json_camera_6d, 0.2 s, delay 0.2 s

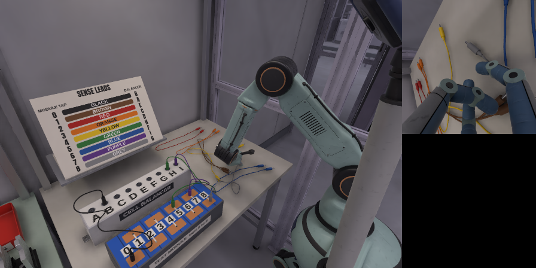R 172 119 1087, 29 18 94, -34 94 -8, 29, tips 0 29 102, 17 10 147, -17 9 146. Base. Camera 742, 3 -84 -54
{"arm": {"position": [0.172, 0.119, 1.087], "rotation": [0.896, 0.296, -0.331, -0.338, 0.938, -0.077], "gripper": 0.029, "thumb": [0.000, 0.029, 0.102], "index": [0.017, 0.010, 0.147], "middle": [-0.017, 0.009, 0.146]}, "base": [0.000, 0.000, 0.000]}

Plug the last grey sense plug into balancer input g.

{"arm": {"position": [0.175, 0.121, 1.098], "rotation": [0.903, 0.257, -0.343, -0.303, 0.949, -0.086], "gripper": 0.029, "thumb": [0.000, 0.029, 0.102], "index": [0.016, 0.010, 0.147], "middle": [-0.017, 0.009, 0.146]}, "base": [0.000, 0.000, 0.000]}
